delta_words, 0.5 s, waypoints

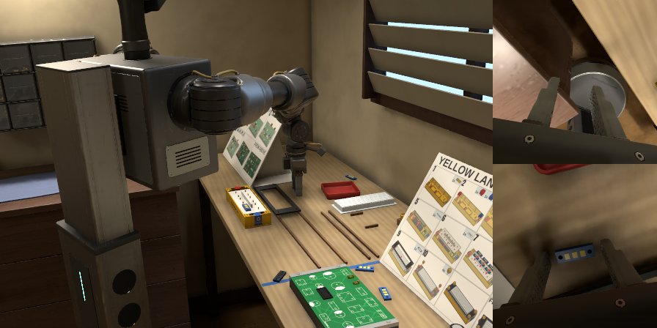R 136 632 1574, 0 100 0, 8 0 -100, 61. L -234 534 1644, 0 100 0, 81 0 -58, 37. Base. Camera 1415, -2 32 95, 100 6 0

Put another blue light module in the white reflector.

R right 0 close 57 L right 0 B500500501
